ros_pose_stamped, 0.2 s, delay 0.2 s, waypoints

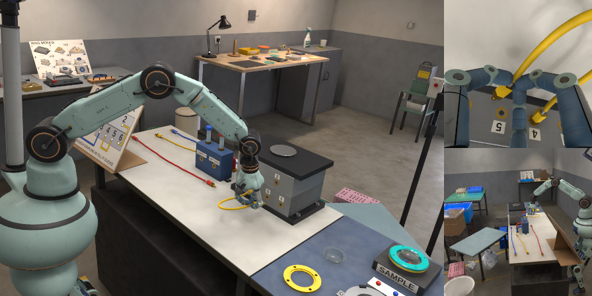R 506 -373 902, 13 -2 -99, 20 98 1, 3, tips 0 -16 134, 3 3 132, -6 6 131. Base. Camera -357 -1106 1612, 63 66 -40, 74 -67 7
pose: {position: {x: 0.5060, y: -0.3730, z: 0.9024}, orientation: {x: 0.099, y: 0.993, z: -0.004, w: 0.068}}
gripper: {position: 0.0031}
thumb: {thumb_x: 0.0000, thumb_y: -0.0157, thumb_z: 0.1337}
index: {index_x: 0.0032, index_y: 0.0030, index_z: 0.1318}
middle: {middle_x: -0.0062, middle_y: 0.0058, middle_z: 0.1313}
base: {forward: 0.0000, left: 0.0000, turn_left: 0.000}

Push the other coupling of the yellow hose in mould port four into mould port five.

pose: {position: {x: 0.5174, y: -0.3682, z: 0.8992}, orientation: {x: 0.017, y: 0.997, z: 0.001, w: 0.082}}
gripper: {position: 0.0136}
thumb: {thumb_x: 0.0000, thumb_y: 0.0061, thumb_z: 0.1162}
index: {index_x: -0.0200, index_y: -0.0115, index_z: 0.1050}
middle: {middle_x: 0.0153, middle_y: -0.0086, middle_z: 0.1073}
base: {forward: -0.0006, left: 0.0005, turn_left: 0.000}
